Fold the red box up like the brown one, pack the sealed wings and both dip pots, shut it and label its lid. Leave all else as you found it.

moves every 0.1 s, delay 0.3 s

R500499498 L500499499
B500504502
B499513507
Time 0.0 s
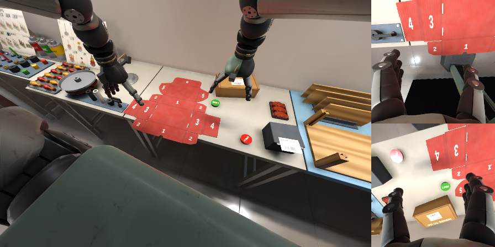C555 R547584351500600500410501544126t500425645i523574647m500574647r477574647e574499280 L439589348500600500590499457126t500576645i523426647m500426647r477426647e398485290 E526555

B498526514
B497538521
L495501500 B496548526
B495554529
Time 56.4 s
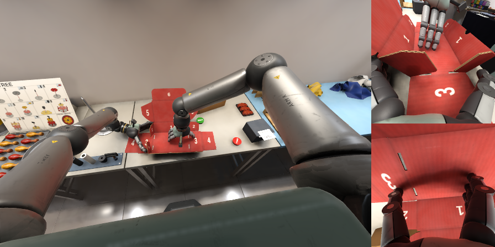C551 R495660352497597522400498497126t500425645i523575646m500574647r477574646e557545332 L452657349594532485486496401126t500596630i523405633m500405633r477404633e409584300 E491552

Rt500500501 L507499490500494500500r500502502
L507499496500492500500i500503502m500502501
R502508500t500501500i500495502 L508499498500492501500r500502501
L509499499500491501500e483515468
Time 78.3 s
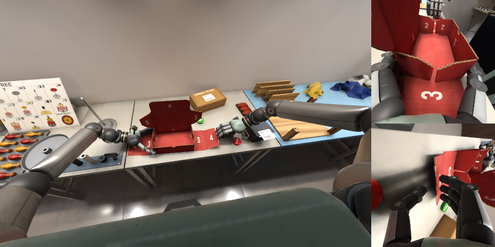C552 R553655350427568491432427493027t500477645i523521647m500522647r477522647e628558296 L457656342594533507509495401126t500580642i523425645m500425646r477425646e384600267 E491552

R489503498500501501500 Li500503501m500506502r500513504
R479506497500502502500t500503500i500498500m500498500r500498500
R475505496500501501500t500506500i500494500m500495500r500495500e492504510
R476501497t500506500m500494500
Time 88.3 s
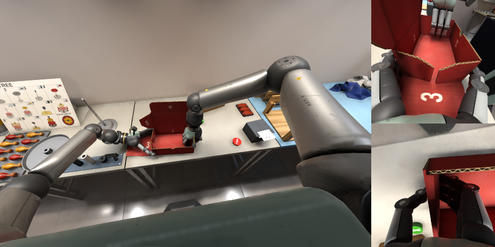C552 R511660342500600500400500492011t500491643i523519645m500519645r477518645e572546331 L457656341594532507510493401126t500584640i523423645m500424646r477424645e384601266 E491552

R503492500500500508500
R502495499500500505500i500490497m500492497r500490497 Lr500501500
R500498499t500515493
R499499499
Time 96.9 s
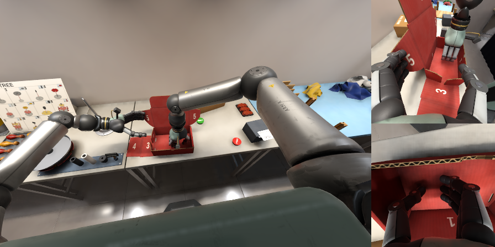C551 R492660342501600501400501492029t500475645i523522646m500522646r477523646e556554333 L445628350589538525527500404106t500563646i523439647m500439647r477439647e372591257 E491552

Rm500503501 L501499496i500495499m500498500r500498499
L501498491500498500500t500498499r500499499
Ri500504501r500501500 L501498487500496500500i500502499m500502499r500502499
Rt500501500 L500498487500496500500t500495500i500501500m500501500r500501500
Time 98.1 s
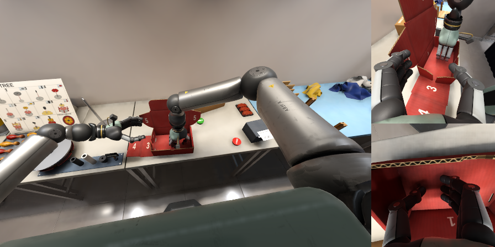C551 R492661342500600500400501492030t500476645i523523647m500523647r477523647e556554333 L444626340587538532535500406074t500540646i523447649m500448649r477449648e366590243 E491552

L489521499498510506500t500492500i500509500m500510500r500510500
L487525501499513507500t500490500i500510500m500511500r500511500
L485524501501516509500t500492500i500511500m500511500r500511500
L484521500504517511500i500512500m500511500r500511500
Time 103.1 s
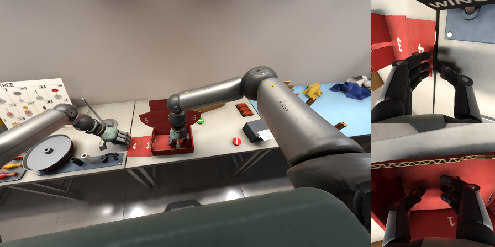C551 R492660342500600500400500492031t500475645i523523647m500523647r477523647e556554333 L413660342550587504414550493009t500513644i523486647m500486646r477486646e369573269 E491552

Lt500497501i500505500m500505500r500505500
Lt500500501i500501500m500501500r500501500
Rr500501500 Lt500493497i500504498m500505498r500504498
Lt500491496i500505498m500506498r500505498
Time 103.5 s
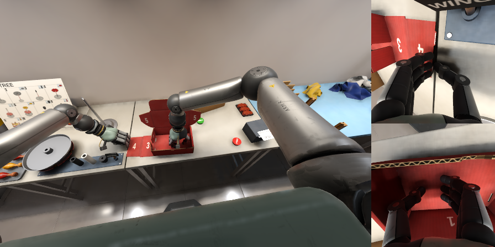C551 R492660342500600500400500492031t500475645i523523647m500523647r477523647e556554333 L414661342550587504414550493000t500509644i523492647m500492647r477492647e369573269 E491552

Rt500504501 L500500500t500493497i500504499m500505498r500503499
L500499500t500499500i500500501m500503499r500499501
Lt500499500r500498501
Rr500499500 L502500500m500504499r500499501
Rt500503500r500499500 L505501500
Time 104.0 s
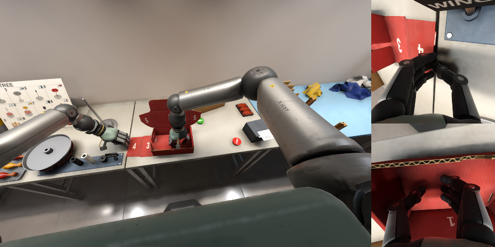C551 R492660342500600500400500492031t500475645i523523647m500523647r477523647e556554333 L414661341550587504414550493000t500506644i523498645m500492647r477498645e369573269 E491552

L508501500
L509500501t500497499r500501500
L506499501i500501500
Lt500494498i500502499m500505498r500502499
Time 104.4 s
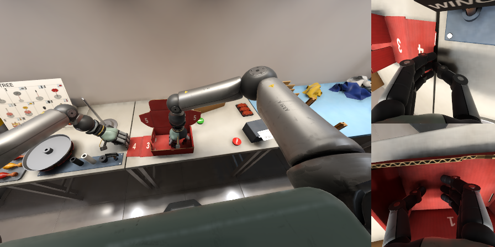C551 R492660342501600500400501492029t500476645i523524647m500523647r477523647e556554333 L414661341550587504414550493000t500507645i523497646m500492647r477496646e369573269 E491552

Ri500500501 L505501501t500494497m500505498
L506501501i500501499
Rt500503499 L508501501
Rm500501500 L510501501
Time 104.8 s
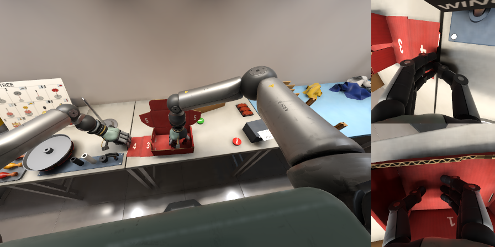C551 R493660342501600500400501492029t500475645i523524647m500523647r477523647e556554333 L416661342549587504413549493000t500508645i523498646m500493647r477498646e370573269 E491552

hold
Ri500500501
hold
hold
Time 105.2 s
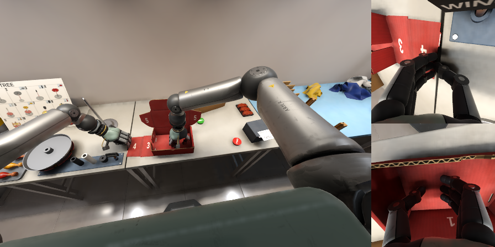C551 R493660342501600500400501492029t500475645i523523647m500522646r477522646e557554333 L417661342549587504413549492000t500509645i523499645m500494647r477498645e370573270 E491552

Rt500504500 L504502500
Rm500502501r500501500 L500501500
L499501500
Rt500504500
Rt500504500 L502499500
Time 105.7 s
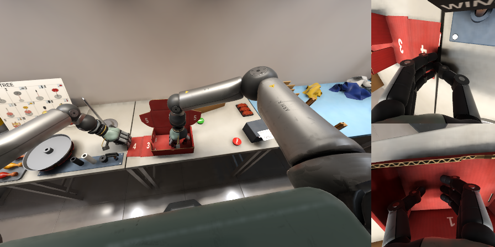C551 R493660342500600500400500492030t500475645i523523647m500522646r477523646e557554333 L416661342549587504413549493000t500509645i523499645m500494647r477498645e370573269 E491552

Lt500496499i500499501m500503499r500499501
L505499501t500494498i500500501m500504498r500501500
L507499501t500496499i500499501m500503499r500499501
Ri500499500 L507499501t500494497i500501499m500504498r500501499
Lt500493497
L506501500
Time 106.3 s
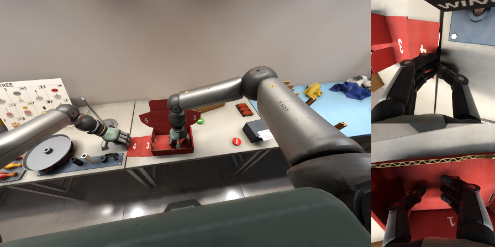C551 R492660342500600500400500492030t500475645i523524647m500523647r477523646e556554333 L416661341549587504413550493000t500508645i523498646m500494647r477498646e370573269 E491552

L506502500
Rm500502501 L508502501i500499500
L510502501
hold
Rt500505500i500499501
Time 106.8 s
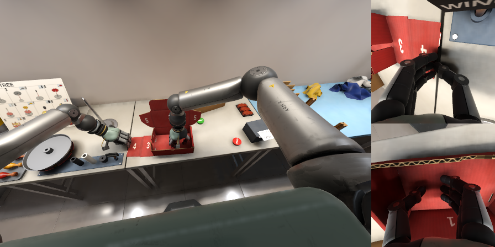C551 R493660342501600500400501492030t500475645i523523646m500523647r477523646e557554333 L416661342549587504413549492000t500509645i523499645m500494647r477499645e370574269 E491552

Rm500503501
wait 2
L504502500
L499501499
L500500496
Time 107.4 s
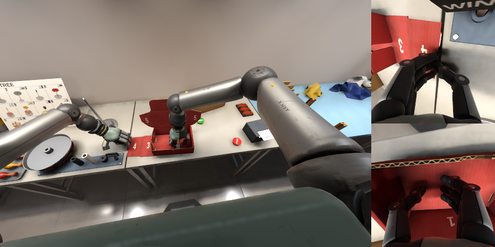C551 R493660342501600500400501492030t500475645i523523647m500523647r477523646e557554333 L417661342548587505413549492000t500510645i523498645m500494647r477499645e370574270 E491552

Ri500498500 L501499492
Ri500497500 L502498493
L502499497
L504500500t500497499i500499501m500504499r500498501
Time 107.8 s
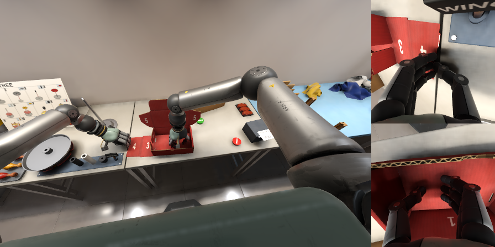C551 R492660342500600500400500492030t500476645i523524647m500523647r477523646e556554332 L416661340549587504413549493000t500508645i523498645m500494647r477499645e369573268 E491552

Rt500503499 L506501501t500498499m500503499
Ri500496500
Lt500495498i500501500m500504499r500501500
Rt500504500 L504502500t500494498m500505499
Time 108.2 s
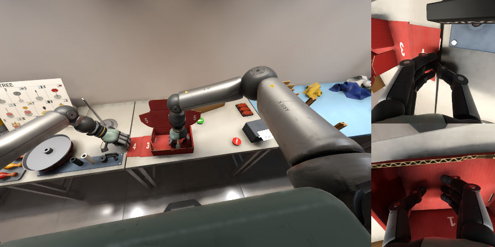C551 R492660342500600500400500492030t500476645i523524647m500523647r477523646e556554333 L416660339549587504413550493000t500507645i523498646m500493647r477498645e368573267 E491552

Rt500504500 Lm500505498
L506503500
L508503501m500504498
Lt500495498
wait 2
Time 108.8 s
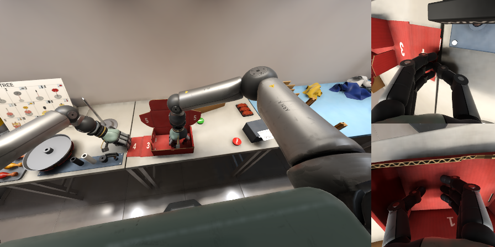C551 R493660342500600500400500492030t500475645i523523647m500522646r477523646e556554333 L417661340549587504413549493000t500507645i523498646m500493647r477499646e369574267 E491552

L507498500500501494500
L507495500501501489500e499500498
L506493500501500485500
Rt500505500m500504501 L506492500501500485500
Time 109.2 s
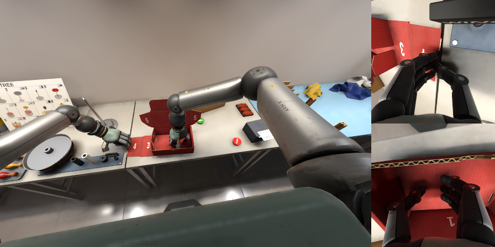C551 R493660342500600500400500492030t500475645i523523646m500522646r477523646e557554333 L417660340549587504413550493000t500508645i523498646m500494647r477499646e369574268 E491552

L506495500501500490500t500490496
L508497501m500502499
hold
Rt500505500
